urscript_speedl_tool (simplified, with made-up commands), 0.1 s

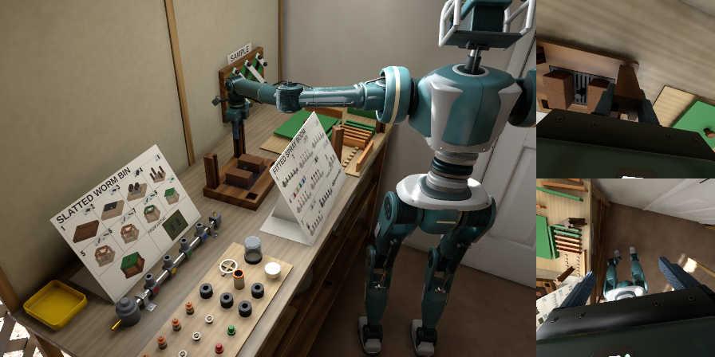R 729 503 1550, 0 100 0, 100 0 -7, 110. L -127 835 1439, 1 100 0, 41 0 91, 36. Base. Camera 1835, -1 59 80, 100 1 0

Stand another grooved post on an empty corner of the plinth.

right: speedl(in_tool([0.000, 0.000, 0.000, 0.00, 0.00, 0.00]), a=5)
right: rq_move(0)
left: speedl(in_tool([0.001, 0.000, 0.019, 0.00, 0.00, 0.00]), a=5)
left: rq_move(255)
set_base([0.000, 0.000, 0.00])
